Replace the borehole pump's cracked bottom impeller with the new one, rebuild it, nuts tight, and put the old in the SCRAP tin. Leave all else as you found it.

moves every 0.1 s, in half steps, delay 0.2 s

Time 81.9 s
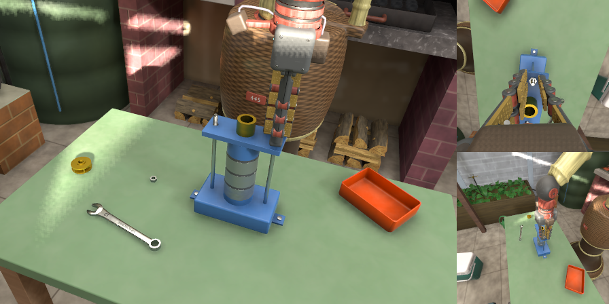C538 R523587370500600500473500404021e535456456

R500498503500614500500
R500496503500614500500
R500496503500614500500
R498496504500616500500
R498496504500616500500
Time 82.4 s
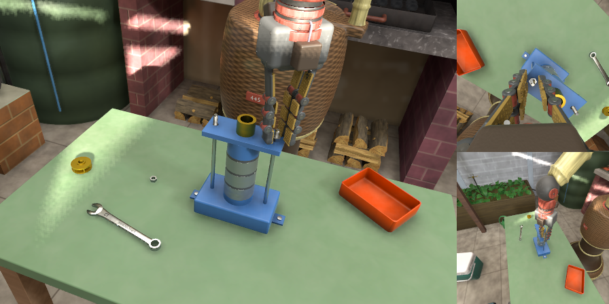C538 R523587370500600499403500476021e535456456

R500496503500614500500
R500496503500614500500
R500496503498614501500
R500498503498614501500
R500496503500614500500
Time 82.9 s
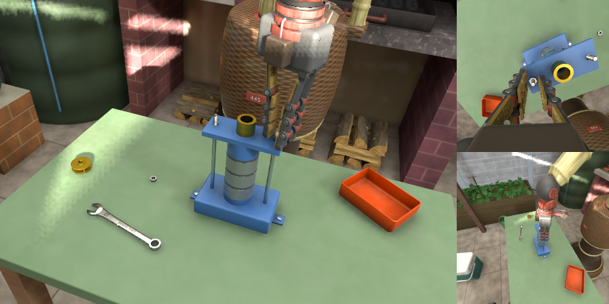C538 R523587370500600500432500573021e535456456

R498496504500614500500
R498498504500614500500
R500498503500614500500
R500496503498614501500
R500496503498614501500
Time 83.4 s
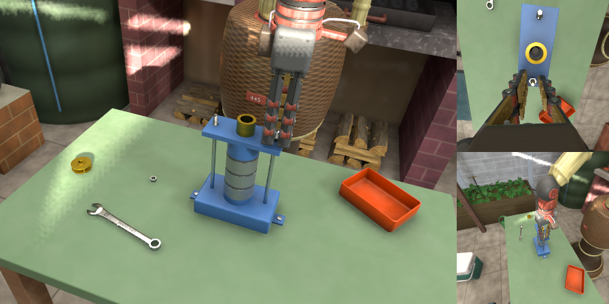C538 R523587370500600500529500596021e535456456

R500496503498614501500
R500496503500608500488
R500496503499568498500
hold
R498496504500504500500
